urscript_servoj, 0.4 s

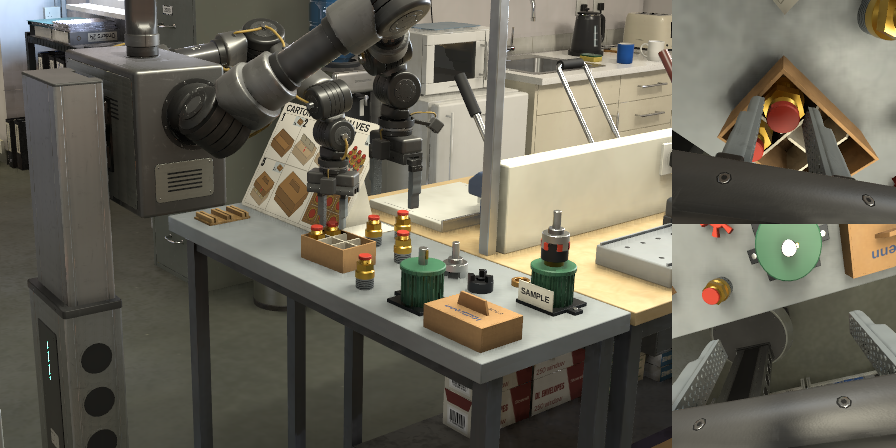R joints -39 140 38 129 -56 20 168, 420 -320 231, 0 0 -100, 0 -100 0, 110. L joints 101 0 -117 90 -63 11 38, 505 23 75, 0 0 -100, 61 -79 -1, 36. Torso joints 776. Base. Camera -751 -1868 754, 53 80 -29, 83 -55 1
servoj([-0.6773, 2.4506, 0.6635, 2.2489, -0.9780, 0.3574, 2.9286]) # right
rq_move(0) # right
servoj([1.7573, -0.0079, -2.0393, 1.5766, -1.1046, 0.1867, 0.6653]) # left
rq_move(172) # left
set_torso([0.776])
set_base([0.000, 0.000, 0.0000])

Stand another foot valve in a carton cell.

servoj([-0.6761, 2.4498, 0.6635, 2.2508, -0.9782, 0.3570, 2.9296]) # right
servoj([1.7852, -0.0023, -2.0192, 1.5868, -1.1239, 0.2100, 0.6820]) # left
rq_move(157) # left
set_base([0.000, 0.000, -0.0001])
